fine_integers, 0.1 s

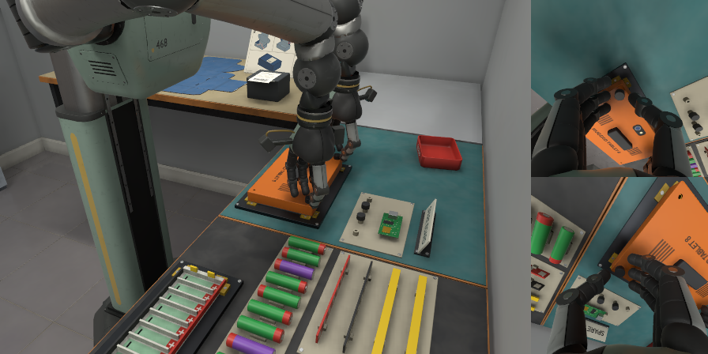R 475 -102 56, -1 2 -100, -65 76 2, 25, tips 0 -23 145, 23 20 146, 0 21 147, -23 20 147. L 475 97 57, -2 2 -100, 80 -59 -3, 26, tips 0 22 145, 23 -20 146, 0 -21 147, -23 -20 147. Base. Camera 669 -722 467, -36 79 -50, 91 41 -1
47502,-10227,5642,10835,-29445,-384,2538,0,-2250,14488,2303,2045,14646,0,2058,14656,-2303,2037,14653,47481,9663,5674,-27819,-14043,154,2555,0,2227,14491,2303,-2042,14638,0,-2099,14708,-2303,-1986,14664,0,0,0

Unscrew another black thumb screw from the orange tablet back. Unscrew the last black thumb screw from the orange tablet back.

47489,-10136,5602,3504,-31198,-446,2540,0,-2298,14517,2303,2056,14641,0,2101,14668,-2303,2022,14659,47390,9674,5598,-30364,-7005,128,2581,0,2245,14477,2303,-2021,14644,0,-2086,14713,-2303,-1952,14662,11,7,2
